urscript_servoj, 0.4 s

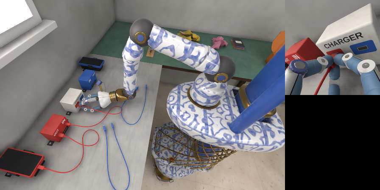R joints 1 66 6 111 -24 -78 150, 658 132 849, 90 42 -12, 9 -44 -89, 4, tips 0 -7 145, 9 6 147, -9 9 146. Torso joints 536. Base. Camera 297 497 1447, 9 -64 -76, -98 -19 5
servoj([0.0219, 1.1523, 0.0965, 1.9453, -0.4148, -1.3697, 2.6265])
rq_move(247)
set_thumb([0.000, -0.007, 0.145])
set_index([0.009, 0.006, 0.147])
set_middle([-0.009, 0.009, 0.146])
set_torso([0.536])
set_base([0.000, 0.000, 0.0000])

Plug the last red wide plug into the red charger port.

servoj([0.0190, 1.1558, 0.1042, 1.9130, -0.3960, -1.3419, 2.6302])
rq_move(255)
set_thumb([0.000, 0.007, 0.137])
set_index([0.000, -0.001, 0.141])
set_middle([0.005, -0.004, 0.136])
set_base([0.000, 0.000, 0.0002])
